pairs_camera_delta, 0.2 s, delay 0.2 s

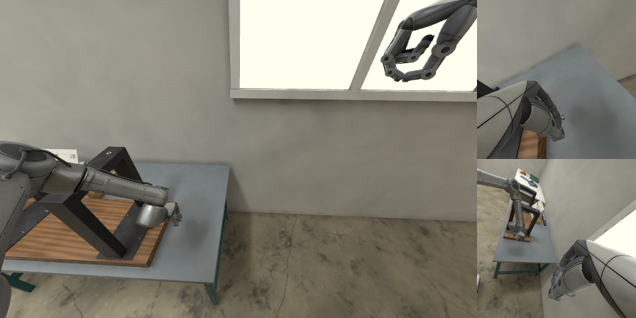R 320 -157 313, 0 79 61, -79 -38 49, 0, tips 19 43 122, 20 56 123, 7 47 74, -11 45 65. L -296 301 775, 9 80 59, 18 57 -80, 0, tips 19 -44 122, 20 -58 123, 7 -49 68, -11 -47 60. Base. Head -2 37. Camera 1490, 0 -79 -61

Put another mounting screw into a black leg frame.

R: position x=+0 y=+0 z=+0 thumb thumb_x=+0 thumb_y=+1 thumb_z=-1 index index_x=+1 index_y=-2 index_z=-1 middle middle_x=+0 middle_y=+0 middle_z=+0 ring ring_x=+0 ring_y=+0 ring_z=+0 | L: position x=+13 y=+1 z=-2 rotation rx=+0.2 ry=+1.1 rz=+0.9 grip=+1 thumb thumb_x=+0 thumb_y=-5 thumb_z=-2 index index_x=+1 index_y=+4 index_z=-2 middle middle_x=+0 middle_y=+1 middle_z=+1 ring ring_x=+0 ring_y=+0 ring_z=+0 | base forward=+10 left=-4 turn_left=+1.6
